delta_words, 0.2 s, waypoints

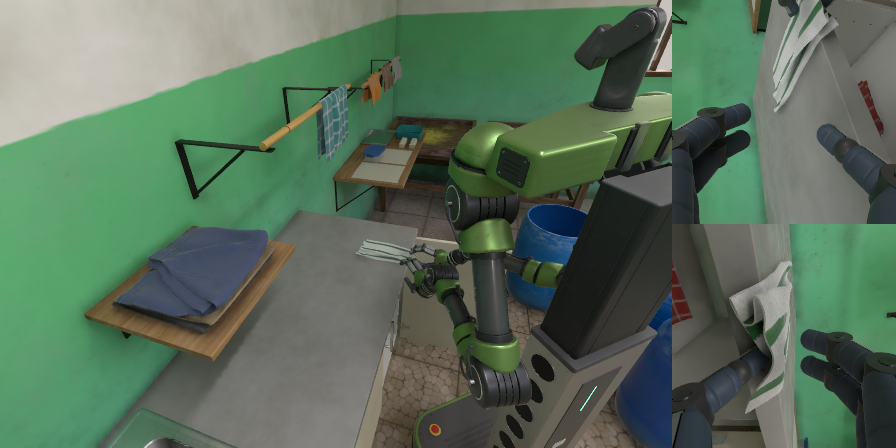R 275 917 1105, -91 8 41, -7 -100 4, 24, tips 0 -20 145, 12 21 146, -12 20 146. L 212 848 934, -33 31 89, 11 95 -29, 51, tips 0 35 146, 12 -34 147, -12 -34 147. Base. Camera 1838, -3 56 83, 100 5 0

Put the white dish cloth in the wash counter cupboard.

R down 3 close 8t500503500i500496500m500495500 L right 0t500500500m500500500 B500500500
